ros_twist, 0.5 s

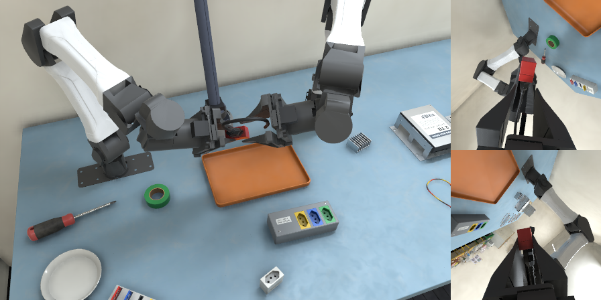R 219 -30 997, -5 96 -27, -80 13 59, 24. L 251 -3 1029, -37 -88 -31, 81 -15 -56, 37. Camera 744 -199 1554, -64 20 -74, 31 95 -1

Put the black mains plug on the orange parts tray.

right_twist: {linear: {x: 0.000, y: 0.000, z: 0.000}, angular: {x: 0.00, y: 0.00, z: 0.00}}
right_gripper: {position: 0.014}
left_twist: {linear: {x: -0.004, y: -0.008, z: 0.003}, angular: {x: -0.03, y: 0.02, z: -0.02}}
left_gripper: {position: 0.033}
